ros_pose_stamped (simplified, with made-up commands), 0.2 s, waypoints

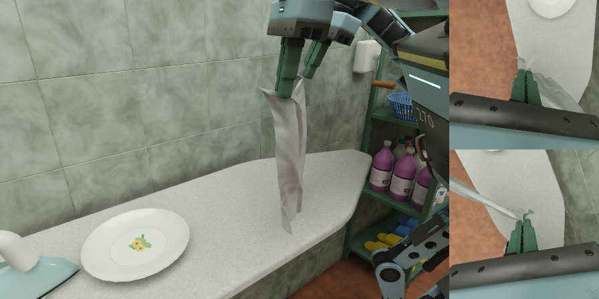R 449 138 1193, 36 5 -93, 53 -84 16, 2. L 499 343 1198, 13 4 -99, 34 -94 1, 2. Camera 504 785 1287, 18 -90 -40, -98 -19 -3
right_pose: {position: {x: 0.4490, y: 0.1377, z: 1.1929}, orientation: {x: 0.941, y: 0.286, z: 0.181, w: 0.029}}
right_gripper: {position: 0.0016}
left_pose: {position: {x: 0.4995, y: 0.3426, z: 1.1978}, orientation: {x: -0.982, y: -0.174, z: -0.070, w: 0.010}}
left_gripper: {position: 0.0017}

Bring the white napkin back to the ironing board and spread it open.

right_pose: {position: {x: 0.4487, y: 0.1363, z: 1.1928}, orientation: {x: 0.938, y: 0.296, z: 0.179, w: 0.036}}
right_gripper: {position: 0.0000}
left_pose: {position: {x: 0.5009, y: 0.3454, z: 1.1972}, orientation: {x: -0.981, y: -0.181, z: -0.071, w: 0.012}}
left_gripper: {position: 0.0000}
